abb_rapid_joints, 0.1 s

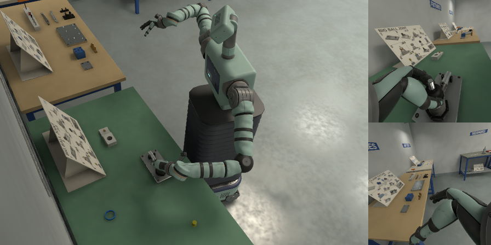R joints -40 84 62 143 -163 106 -67, 358 -459 1149, 78 9 -62, 1 -99 -13, 81, tips 13 -10 103, 18 89 104, 3 90 105. L joints 15 61 -10 93 124 -71 5, 451 319 901, -19 -53 -83, -90 43 -7, 34, tips 14 -13 105, 21 -59 106, 6 -61 105. Torso joints 268. Base. Camera 717 1206 2235, -25 -62 -74, -95 30 8
T_ROB_R: MoveAbsJ [-40.1,84.3,61.6,143.4,-162.8,106.4,-66.9], vmax, fine, tool0;
T_ROB_R: g_MoveTo 80.6;
T_ROB_R: Set_thumb [12.6,-10.3,103.3];
T_ROB_R: Set_index [17.8,89.0,104.3];
T_ROB_R: Set_middle [3.4,89.6,105.3];
T_ROB_L: MoveAbsJ [15.1,60.6,-9.6,92.9,123.5,-70.7,4.7], vmax, fine, tool0;
T_ROB_L: g_MoveTo 34.0;
T_ROB_L: Set_thumb [14.2,-13.4,104.9];
T_ROB_L: Set_index [20.7,-59.1,105.8];
T_ROB_L: Set_middle [5.5,-60.8,105.4];
Set_torso [268.1];
Set_base [0.0,0.0,0.0];

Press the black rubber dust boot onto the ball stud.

T_ROB_R: MoveAbsJ [-40.1,84.4,61.5,143.4,-162.8,106.4,-66.8], vmax, fine, tool0;
T_ROB_L: MoveAbsJ [15.1,60.5,-9.7,92.9,123.4,-70.7,4.7], vmax, fine, tool0;
T_ROB_L: g_MoveTo 38.0;
T_ROB_L: Set_thumb [14.1,-11.0,104.9];
T_ROB_L: Set_index [20.7,-61.4,105.7];
T_ROB_L: Set_middle [5.5,-63.6,105.4];
